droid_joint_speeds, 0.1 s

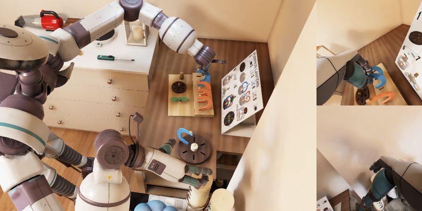R joints 68 48 -12 136 45 -106 104, 636 -257 526, 53 53 -66, 69 -72 -2, 119, tips 21 -14 152, 30 130 154, 6 130 155. L joints 118 49 -118 85 66 -92 129, 775 475 171, 1 2 -100, -1 -100 -2, 1, tips 21 -48 153, 34 -69 155, 9 -70 154. Torso joints 502. Base. Camera 574 -627 1253, -4 62 -79, 100 3 -3

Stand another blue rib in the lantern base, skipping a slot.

[0.03, -0.01, -0.01, -0.01, 0.00, -0.01, 0.00, 0.00, 0.000, 0.000, 0.000, 0.000, 0.000, 0.000, 0.000, 0.000, 0.000, 0.35, 0.06, 0.07, 0.15, 0.12, -0.26, -0.26, 1.00, 0.000, 0.000, 0.000, 0.000, 0.000, 0.000, 0.000, 0.000, 0.000, -0.004, 0.000, 0.000, 0.00]
